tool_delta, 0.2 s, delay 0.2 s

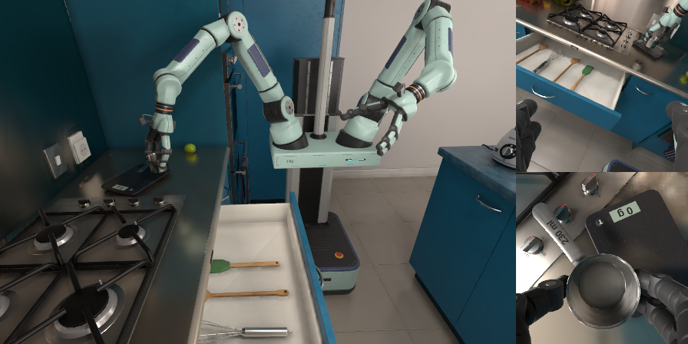R -387 422 929, -24 95 -19, -63 0 78, 68, tips 0 -46 176, 15 44 178, -15 45 178. L 337 291 840, -81 57 -17, -39 -30 87, 152, tips 0 92 177, 15 -91 178, -15 -91 178. Camera 681, -1 46 89, 100 2 0

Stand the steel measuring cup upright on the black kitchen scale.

R540575522494500517485t500516497i500487498m500487498 L500500500
